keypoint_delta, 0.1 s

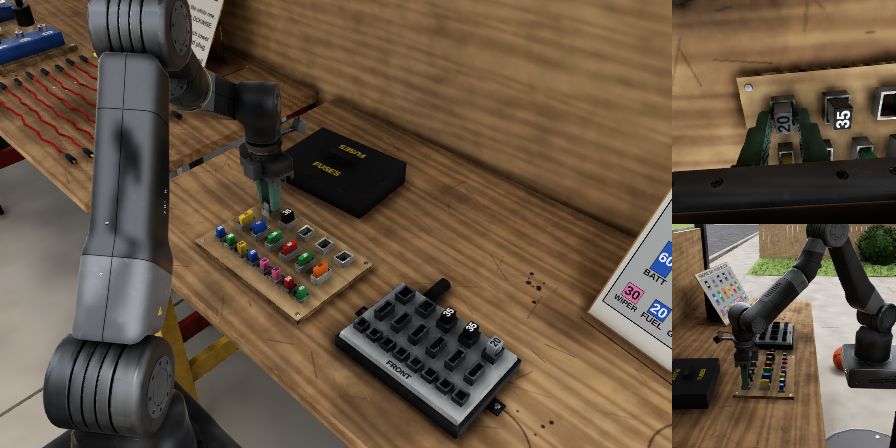R -141 749 970, 0 100 0, 71 0 -70, 24. Base. Camera 795, 0 64 77, 100 1 0

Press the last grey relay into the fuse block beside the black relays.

R500500500 B500500500
